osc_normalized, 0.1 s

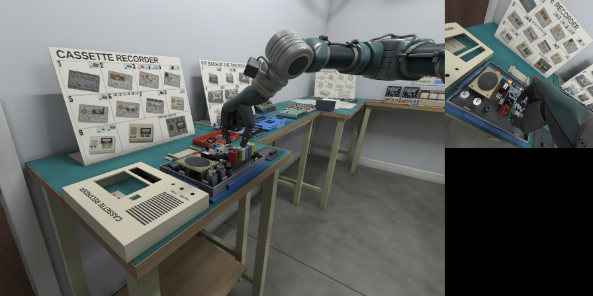R 495 -126 89, -1 0 -100, 100 6 -1, 15, tips 15 25 124, 15 68 125, 6 43 74, -10 41 64, -21 39 58. Base. Camera 180 279 253, 62 -70 -34, -74 -67 3

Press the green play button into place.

[0.025, 0.001, -0.023, 0.000, 0.001, 0.010, 0.68, 0.000, 0.000, 0.000, 0.000, 0.000, 0.000, 0.000, 0.000, 0.000, 0.000, 0.000, 0.000, 0.000, 0.000, 0.000, 0.000, 0.000, 0.000]
